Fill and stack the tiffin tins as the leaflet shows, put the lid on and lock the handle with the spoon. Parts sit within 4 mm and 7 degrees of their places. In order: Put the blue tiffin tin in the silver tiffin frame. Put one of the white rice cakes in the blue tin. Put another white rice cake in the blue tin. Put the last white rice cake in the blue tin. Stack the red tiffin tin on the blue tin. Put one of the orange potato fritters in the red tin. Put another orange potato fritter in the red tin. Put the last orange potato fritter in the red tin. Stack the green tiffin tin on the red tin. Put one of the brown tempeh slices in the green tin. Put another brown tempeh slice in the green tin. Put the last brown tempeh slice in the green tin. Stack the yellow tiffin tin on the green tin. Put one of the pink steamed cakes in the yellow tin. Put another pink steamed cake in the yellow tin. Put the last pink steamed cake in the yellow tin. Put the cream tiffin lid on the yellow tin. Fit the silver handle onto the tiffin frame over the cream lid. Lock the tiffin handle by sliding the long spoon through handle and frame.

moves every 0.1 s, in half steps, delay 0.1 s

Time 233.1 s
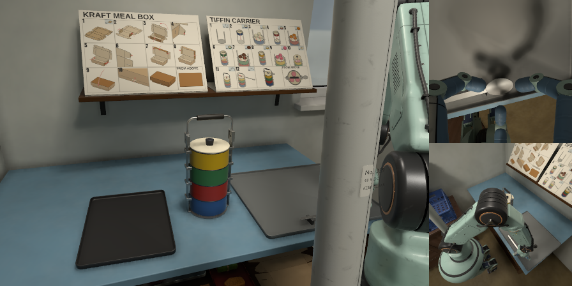C521 R616625443500600500585500448046t500469632i527515632m473516633e599485406

R499518503
R500516500
R500512500
R500506500
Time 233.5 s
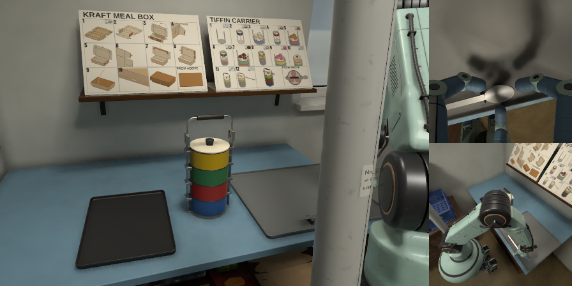C521 R616628443501600500585499448046t500469632i527515632m473516633e599488408

hold
hold
Rt500504500i496498500m504497500
hold
Ri496498500m504497500
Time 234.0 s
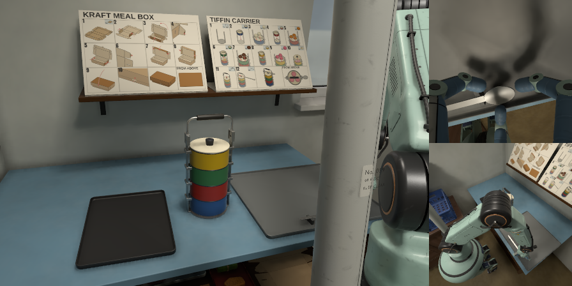C521 R616628443501600500585499448041t500472632i525514632m475514633e599488408

Rt500505500i496498500m504498500
Rt500505500i496498500m504498500
Ri496498500m504498500
Rt500503500i501500500m501500500
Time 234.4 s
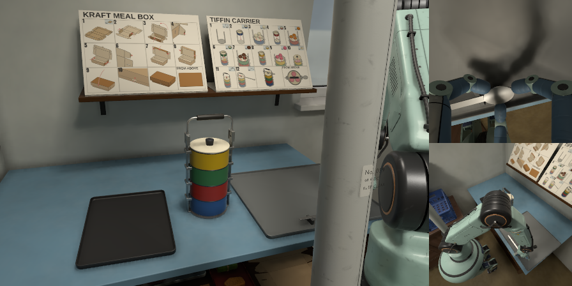C521 R616628443501600500585499448033t500476632i521512633m479512633e599488408

Rt500499500i498499499m502499499
Rt500501498i496498497m505497497
hold
Rt500503499i495497498
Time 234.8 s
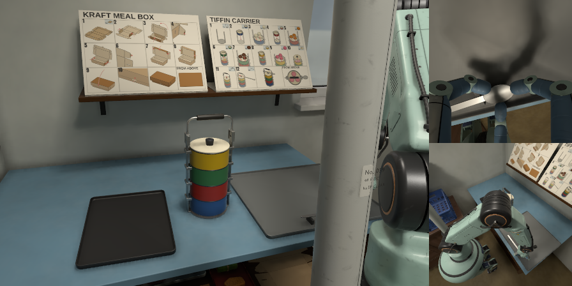C521 R616628443501600500585499448030t500477631i520511632m481511632e599488408

hold
hold
Rm502498501
hold
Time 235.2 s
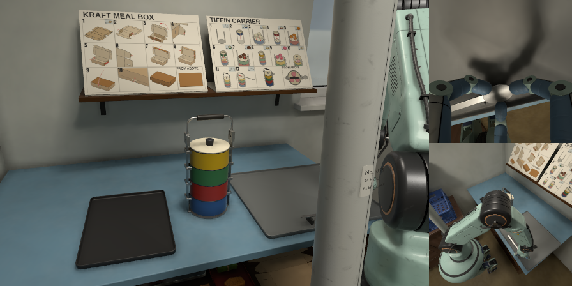C521 R616628443500600500585499448029t500477632i520511632m481511632e599488408

Rm502497501
Rt500502499i497498498m501498500
hold
Rm501498500
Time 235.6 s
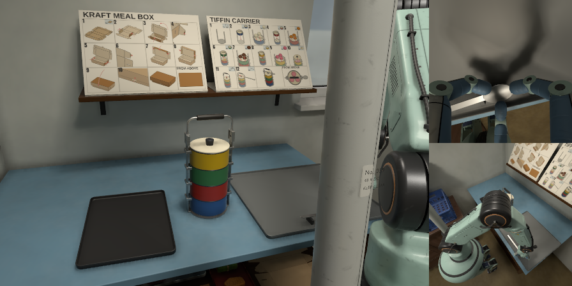C521 R616628443500600500585500448029t500477632i520511633m481511632e599488408

hold
hold
hold
R500492500
R500482500
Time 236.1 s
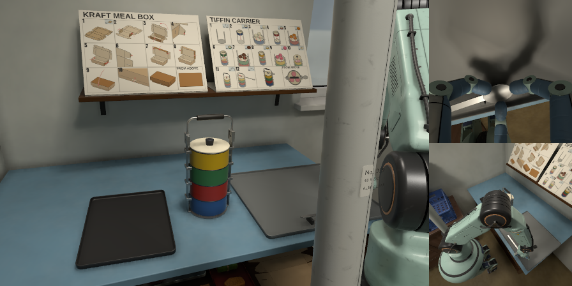C521 R616627443500600500585499448029t500477632i519511632m481511633e599487408

R500472500
R500466500
R500470500i499499500
R502476499
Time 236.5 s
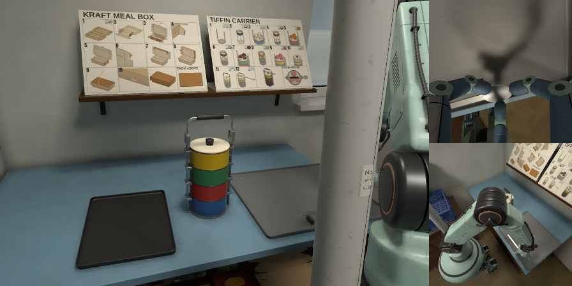C521 R616621443501600500585499448029t500477632i519511632m481511633e598483404

R502486499m502499499
hold
hold
hold
R488488508
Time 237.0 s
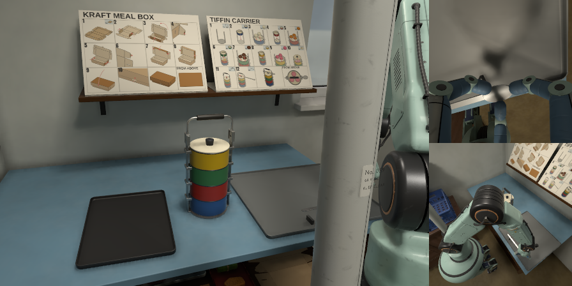C521 R616619443501600500585499448029t500477632i519511632m481511633e598482403

R477472517498500501500
R461452530
R447436543497500499500
R439426549497500499500
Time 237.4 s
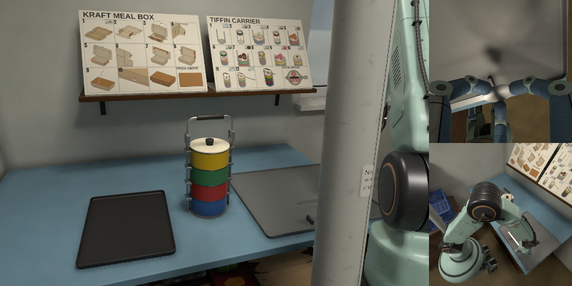C521 R609611448501600499585499448029t500477632i519511632m481511633e592478399

R435424550496500500500
R434422551
R434420553496502500500
R433418554
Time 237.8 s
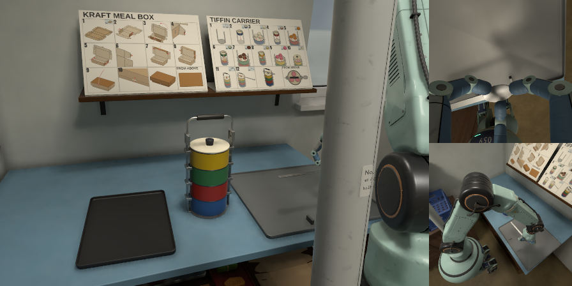C521 R595594459502600497585497448029t500477632i519511632m481511633e585475395

R434424551497500499500
R434426549496500500500
R437434541
R443454525
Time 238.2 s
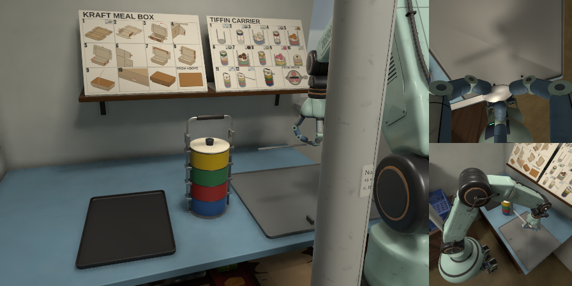C521 R580578469503600494585495447029t500477632i519511632m481511633e579476396

R451472510
R465486501
R477496498
hold
